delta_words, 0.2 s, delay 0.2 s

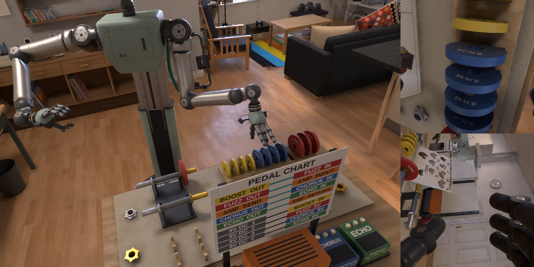R -643 611 1017, 98 -4 -19, -4 -100 1, 45, tips 0 -32 145, 23 31 146, 0 31 146, -23 31 147. L 222 822 1052, 11 93 -36, -30 37 88, 126, tips 0 76 144, 23 -97 134, 0 -74 147, -23 -103 129. Base. Camera 980, -5 59 81, 100 8 0

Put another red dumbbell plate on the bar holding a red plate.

R right 1 tipaway 0 open 1t500500500i500500500m500500500 L right 98 down 1 away 38 tipnear 3 tipright 1t500501500i500494496m500501500r500500501 B500500500
